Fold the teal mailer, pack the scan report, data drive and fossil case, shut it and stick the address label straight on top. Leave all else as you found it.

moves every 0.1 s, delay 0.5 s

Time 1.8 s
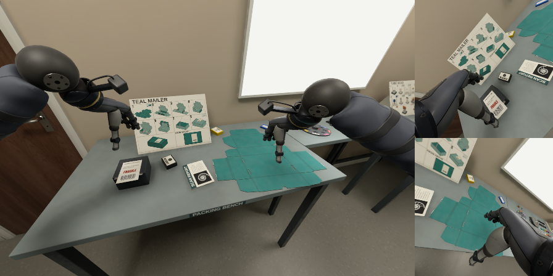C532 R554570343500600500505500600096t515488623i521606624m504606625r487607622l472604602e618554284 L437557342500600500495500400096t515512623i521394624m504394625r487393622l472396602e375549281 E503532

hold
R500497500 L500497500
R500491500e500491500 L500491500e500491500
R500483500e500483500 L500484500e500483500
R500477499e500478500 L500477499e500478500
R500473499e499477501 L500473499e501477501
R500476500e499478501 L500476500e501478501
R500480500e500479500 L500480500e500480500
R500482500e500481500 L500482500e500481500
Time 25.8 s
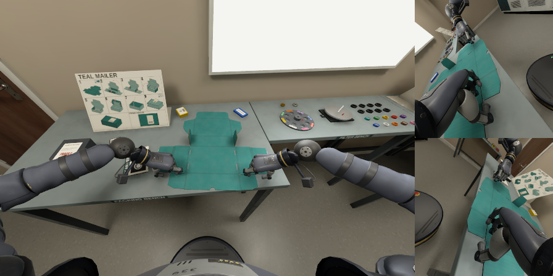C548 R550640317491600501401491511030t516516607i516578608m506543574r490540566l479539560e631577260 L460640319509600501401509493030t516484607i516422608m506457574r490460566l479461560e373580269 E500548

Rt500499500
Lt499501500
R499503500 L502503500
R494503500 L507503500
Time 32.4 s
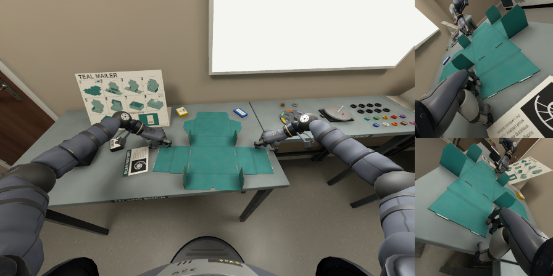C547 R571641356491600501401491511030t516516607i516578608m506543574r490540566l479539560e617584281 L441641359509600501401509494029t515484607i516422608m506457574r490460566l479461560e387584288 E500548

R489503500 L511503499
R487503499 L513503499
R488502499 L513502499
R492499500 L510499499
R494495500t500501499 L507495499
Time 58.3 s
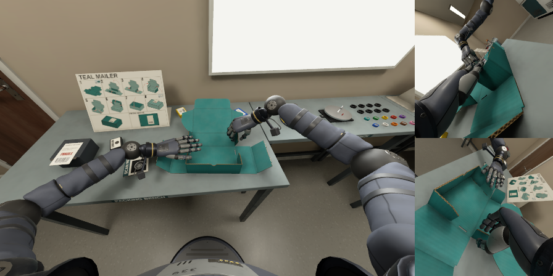C547 R536624360499599515400500496023t515528624i521566626m504566625r488567621l473568609e607579295 L472636344546583532414550494029t554397575i527356597m504350606r482356598l460378585e381596269 E500548

Ri500496500m500495500r500496500l500494500 Lt505505504
Rt500503500i500495500m500495500r500496500l500494500 Lt506506504
Ri500495500m500495500r500496500l500494500 Lt510507504
Rt500503500i500495500m500495500r500496500l500494500
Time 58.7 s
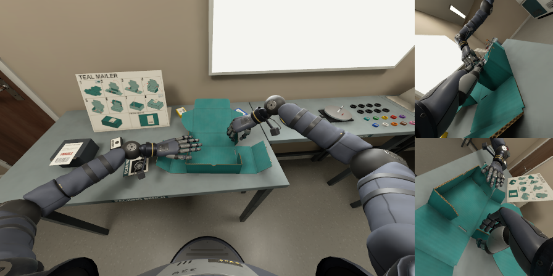C547 R535624361499599515400500496020t515529624i521563625m504564625r488565621l473566610e607579295 L472636344546583532414550494029t556397575i527356597m504350606r482356598l460378585e381596269 E500548

Rt500503501i500495500m500495500r500496500l500494500 Lt510507504
Rt500503501i500495500m500495500r500496500 Lm500501500
Rt500504500m500496500r500496500 Lm500497496
Rt500506500r500496500 Lt508506504m500496495
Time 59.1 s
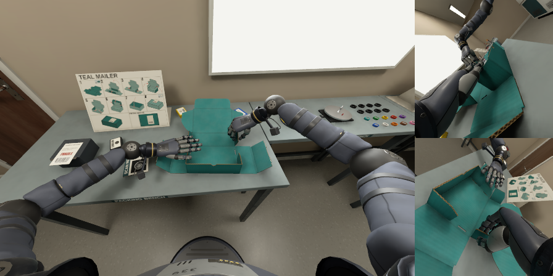C547 R535624361499599515400500496009t515533624i521556625m504558625r488560621l473558610e606579295 L472636344546583532414550494029t555397574i527356597m504350606r482356598l460378585e381596269 E500548

R500503498503499500500t501510497i500494498m500498499r500492500l500496500 Lt507506504
R500505494507499500500t502523491i499487495m500495497 Lt500503505
R500506489508500500500t504533483i498480491m501491495 Lt505505504
R500508486508501500500t505534482i498480490m501491495r501495498 Lt499502505
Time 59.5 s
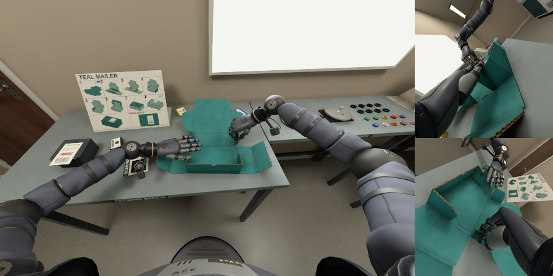C547 R535624361499599515400500496002t515535625i521552626m504552626r488555621l472553610e606579295 L472636344546583532414550494028t556397574i527356597m504352608r482356598l460378585e381596269 E500548

R500511485506500500500t505535482i497479490m501490495r501494497 Lt503504505
R501513485504500500500 Lt502503505
R501515486m500491496l501499499e509502489 Lt499502504
R501517487r501496498e507501492 Lt498502504
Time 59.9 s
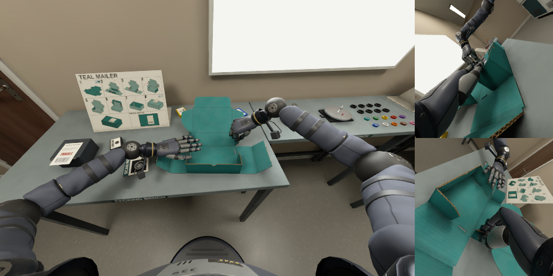C547 R535625359499597524400500495000t515538624i521550626m504551625r487550622l472549610e610579292 L472636344546583532414550494028t553396574i527356597m504350606r482356598l460378585e381596269 E500548

R501519489 Lt497502504
R502521490 Lt498502504
R502523492 Lt498502504
R502524493m502493497l498499500
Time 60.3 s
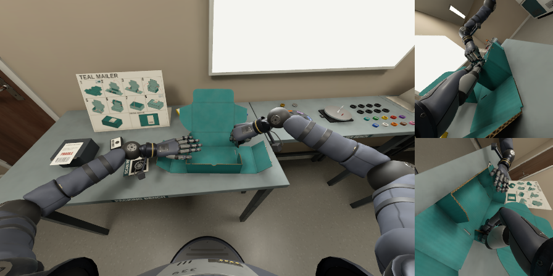C547 R535627353499594533400500495000t514538624i522550625m504549624r487549622l473549609e615580286 L472636344546583532414550495027t552395575i527356597m504350606r482356598l460378585e381596269 E500548

R503519496
R503513499
hold
R503509501
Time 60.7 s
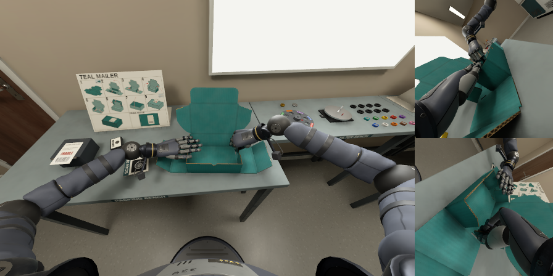C547 R535632349499594533400500495000t514538624i522550626m503549624r488549621l473549609e617581284 L472636344546583533413550495027t548394575i527356597m504350606r482356598l460378585e381596269 E500548

L500507503500500502500t501502504
Rt507535482i497479490l500499500 L501507503497502502500
L503507502492505501500
L504508501489507501500t502503503
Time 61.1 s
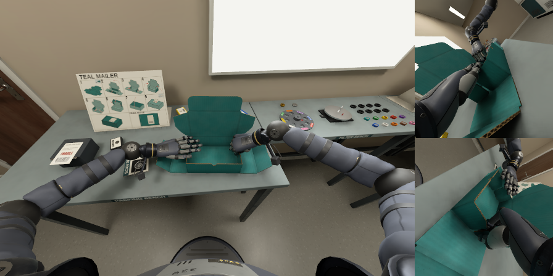C547 R535634347499594533400500495000t514538624i522550626m504550624r488549621l472549609e617582283 L472636344546583533413550495026t547394575i527356597m504350606r482356598l460378585e381596269 E500548

L505509500487508501500
L504509499487508501500t503503502
L503508499487508501500t502502501
L503508499489507501500t502501501
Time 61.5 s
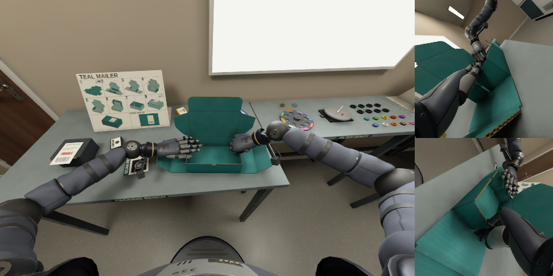C547 R535634347499594533400500495000t514538624i521550626m504550624r488549621l472549609e617582283 L473637344547584526413550496027t549394576i527356597m504350606r482356598l460378585e382596272 E500548

L503507499492506501500t501501501
L502505499495506501500t500500501
L502504500497506501500t499500501e507497510
L502504501499504501500t499500501
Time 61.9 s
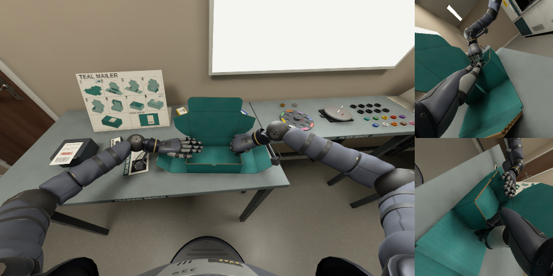C547 R535635347499595533400500495000t514538624i521550626m504550624r488549621l472549610e617582283 L474639342549587503413549497028t549395576i527356597m504350606r482356598l460378585e387597278 E500548

Rt508535482m501493497l501499499 L501503501500502501500
hold
Lm500501500
Rt507532484i498481491m500494497l500499500 Lm500497496
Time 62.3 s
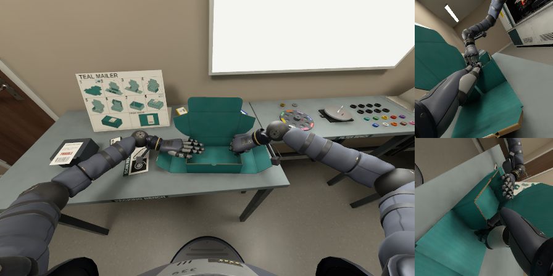C547 R535635347499595533400500495000t514538624i521550626m504550624r488549621l472549610e617582283 L475640341549587491413549500027t550395575i527356597m504350606r482356598l460378585e391597282 E500548

R503506501t503515495i499491497m500497499r500498499 Lm500496495
R503504501t500499500i500501500m500501500r500501500l500501500 Lt500501501
R503503501t500498500i500502500m500502500r500502500
R503500501t500498500i500505501m500503500r500503500l499503500
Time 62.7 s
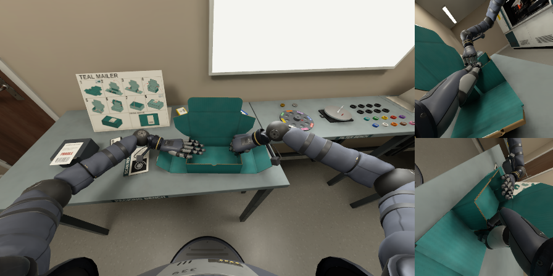C547 R535635347499595533400500495000t514538624i521550626m505550625r488549621l473549609e617582283 L475640341549587490413549502026t549394575i527356597m504351607r482356598l460378585e392597283 E500548

R501491501t501498499i500506501m500504500r500504500l500502500 Lt500500501
R500480500t501493499i500516500m500510500r500508499l500515500
R500467500t501489499i500518500m500512500r500513500l500517500 Lt498500501
R500457500t500498500i500507499m500504501r500506501l500508500 Lt499500501
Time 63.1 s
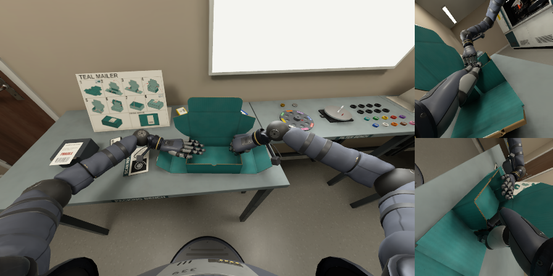C547 R535635347499595532400501495000t514535625i521550625m505551625r488551621l472550609e617582282 L475640340549587490413549502027t549395574i527356597m504350606r482356598l460378585e392597283 E500548

R508459500498499503500t500497500i500505499m500506500r500508501l501507500 Lt500501501
R521469498495498508500i500504499m500506500r500506500l501506500
R532484497492498511500i500505500r500506500 Lt501501501
R539497496491497513500 Ll500500501
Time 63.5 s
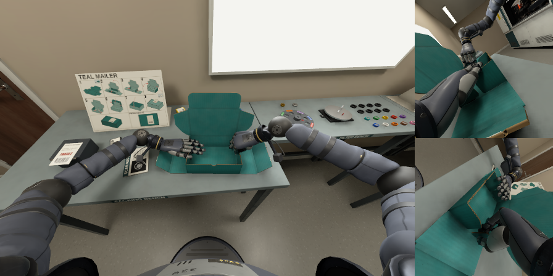C547 R535626347499595531400500496018t515528624i521562626m504561625r488559621l472563610e618579283 L475640340549587490413549502027t551395574i527356597m504350606r482356598l460377585e391597283 E500548

R541505496490497514500
R541506496490497514500e509502483
R540506495490496514500e506502488 Lt498500501
R540506495490496515500e502505493 Ll500500501
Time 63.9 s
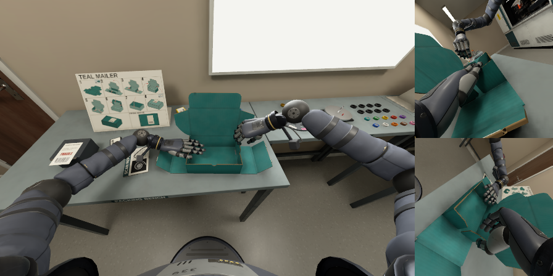C547 R543613345489596524401490494027t515526624i521568625m504568625r488568622l473571610e623575278 L475640340549587490413549502027t551395574i527356597m504350606r482356598l460377585e392597283 E500548

R537511496490497514500
R531518497491497512500 Lt498500501
R515524498494498508500 Ll501502502
R496527500497499503500 L499505500
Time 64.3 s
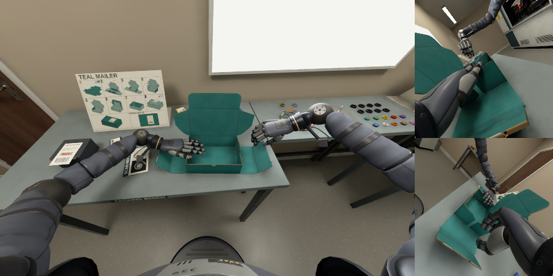C547 R560614343467594510406468492029t515526624i521569626m504569625r488569622l473571610e627576271 L475639341549587491413549502027t552395574i527356597m504350606r482356598l460376584e391597283 E500548

R485524500 L499505500t498500500l500502502
R482519501 Ll499500500
R487511501 Lt498499500
hold
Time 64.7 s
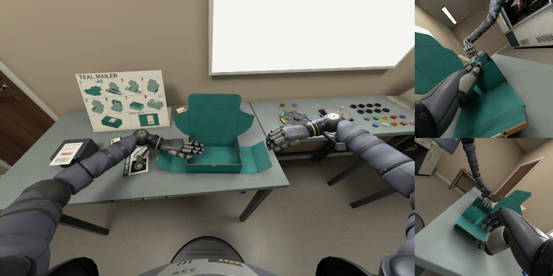C547 R572621340450587497414450493029t515526624i521569626m504569625r488569622l473571610e625581271 L475639341549587491413549502027t551395575i527356597m504350606r482356598l460377585e391597283 E500548

Ll499500499
R500500501 Lt499501501l499500499
Lt501501501
Lt501501501
